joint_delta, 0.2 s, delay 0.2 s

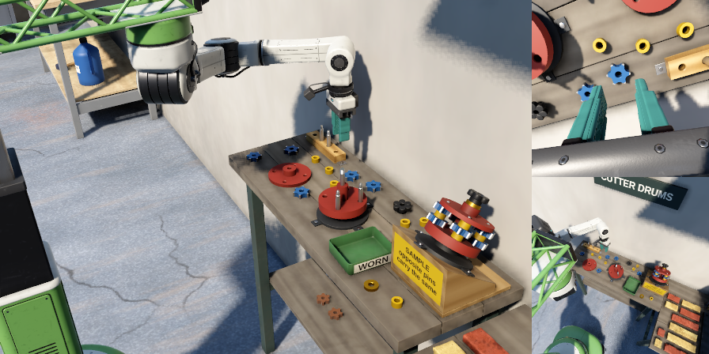R joints -54 76 88 92 -77 -93 -28, 819 53 150, 0 0 -100, 15 99 0, 36. Torso joints 513. Base. Camera -22 -1310 990, 34 78 -52, 90 -44 -7

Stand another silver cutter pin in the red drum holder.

R457491495375514526609500 T499 B500500500
